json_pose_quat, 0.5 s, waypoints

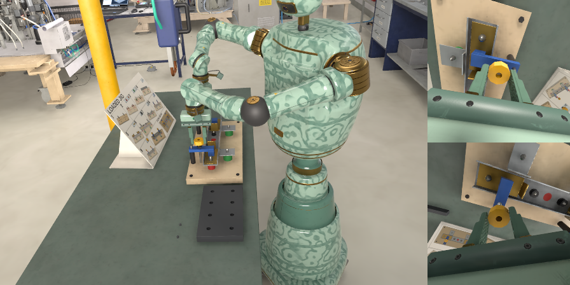R 318 -323 1014, 0 0 -100, -1 100 0, 37. L 438 -114 987, 0 -1 -100, 87 -49 0, 37. Base. Camera 879 1043 1693, -34 -79 -50, -89 44 -8
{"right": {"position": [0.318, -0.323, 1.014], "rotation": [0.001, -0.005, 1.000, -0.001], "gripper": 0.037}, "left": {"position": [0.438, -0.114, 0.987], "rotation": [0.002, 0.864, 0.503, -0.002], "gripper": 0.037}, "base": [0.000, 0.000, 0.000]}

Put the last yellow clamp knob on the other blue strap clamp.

{"right": {"position": [0.319, -0.322, 1.000], "gripper": 0.000}, "left": {"position": [0.439, -0.114, 0.985], "rotation": [0.003, 0.864, 0.503, -0.002], "gripper": 0.027}}
